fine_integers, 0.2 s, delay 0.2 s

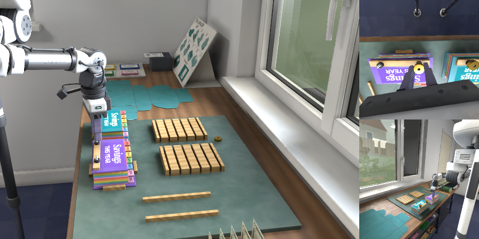R 475 -163 110, 0 0 -100, -21 98 0, 24. Base. Camera 521 -1247 627, 17 90 -40, 98 -17 2
47488,-16256,10952,-3358,31207,70,2411,0,0,0

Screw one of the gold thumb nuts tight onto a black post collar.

47485,-16251,10129,-3350,31203,68,3,-2,-14,0
